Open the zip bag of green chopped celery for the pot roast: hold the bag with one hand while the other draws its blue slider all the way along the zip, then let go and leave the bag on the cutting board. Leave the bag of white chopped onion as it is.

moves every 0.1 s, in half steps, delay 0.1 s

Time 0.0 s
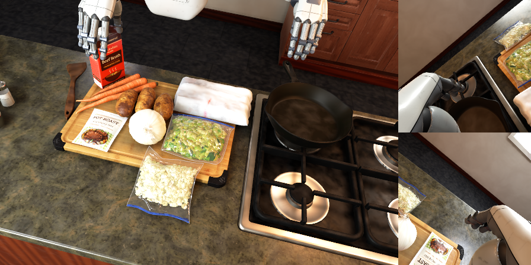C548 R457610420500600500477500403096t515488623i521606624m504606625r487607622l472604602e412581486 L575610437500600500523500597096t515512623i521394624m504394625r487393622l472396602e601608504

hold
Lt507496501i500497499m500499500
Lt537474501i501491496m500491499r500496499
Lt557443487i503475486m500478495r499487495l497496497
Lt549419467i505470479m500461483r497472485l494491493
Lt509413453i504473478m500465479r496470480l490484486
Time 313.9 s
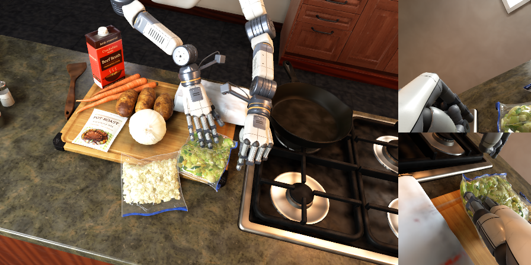C548 R522680421514599504528500404030t556604574i526643597m504653602r483644597l460623585e456613483 L543662370480584451505551586000t521456580i517452625m506456574r490460566l478461559e564628480

Rr498490510
hold
hold
Rr498490510
Rr497491510
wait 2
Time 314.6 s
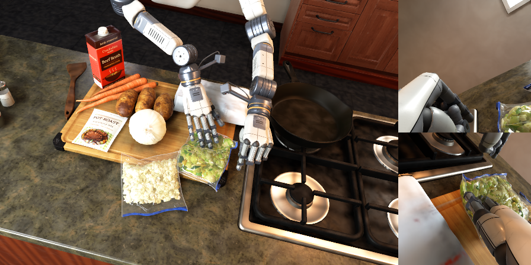C548 R522680421514599504528500404030t556604574i526643597m505653602r483645598l460623585e456613483 L543662370480584450505551586000t521456580i517452625m506456574r490460566l478461559e564628480

Rm506493507
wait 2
Rr497491509
hold
Rr497490508
hold
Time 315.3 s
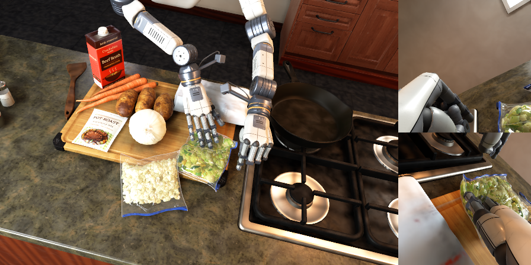C548 R522680421514599504528500404030t556604574i526643597m504654602r482645598l460623585e456613483 L543662370480584450505551586000t521456580i517452625m506456574r490460566l478461559e564628480

hold
hold
Rr498491509
hold
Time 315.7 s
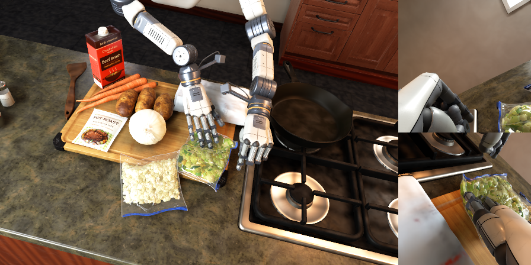C548 R522680421514599504528500404030t556604574i526643597m504653602r482645597l460623585e456613483 L543662370480584451505551586000t521456580i517452625m506456574r490460566l478461559e564628480

hold
Rr498491509
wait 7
Rr497491510
hold
hold
Rm506492508r498491509
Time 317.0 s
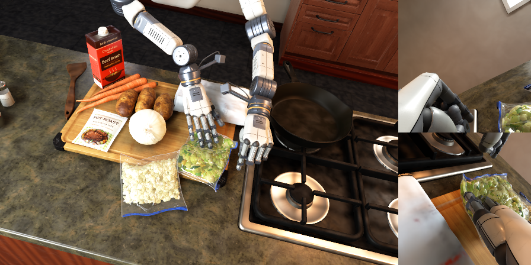C548 R522680421514599504528500404030t556604574i526643597m504653602r482645598l460623585e456613483 L543662370480584451505551586000t521456580i517452625m506456574r490460566l478461559e564628480

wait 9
Rm506493507r498491508
hold
hold
hold
hold
hold
hold
Rr498491509
hold
Rm506492508
hold
hold
Rr498491510
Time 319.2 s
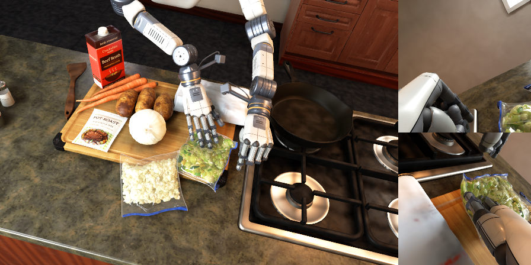C548 R522680421514599504528500404030t556604574i526643597m504654602r482645597l460623585e456613483 L543662370480584451505551586000t521456580i517452625m506456574r490460566l478461559e564628480

hold
hold
Rr499490509
hold
Rm507492508
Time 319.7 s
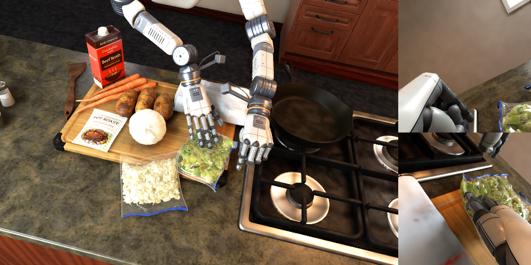C548 R521680421514599504528500404030t556604574i526643597m504653602r483645598l460623585e456613483 L543662370480584451505551586000t521456580i517452625m506456574r490460566l478461559e564628480

hold
Rr498491509
hold
hold
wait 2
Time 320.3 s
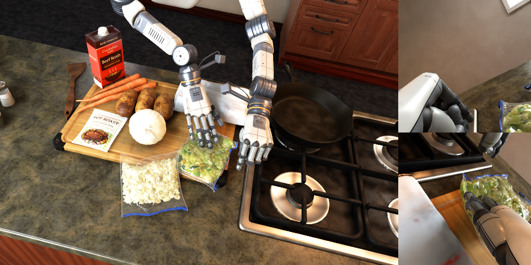C548 R521680421514599504528500404030t556604574i526643597m505653602r483645597l460623585e456613483 L543662370480584451505551586000t521456580i517452625m506456574r490460566l478461559e564628480

Rr497491509
Rm506492508
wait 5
Rr498492508
hold
hold
hold
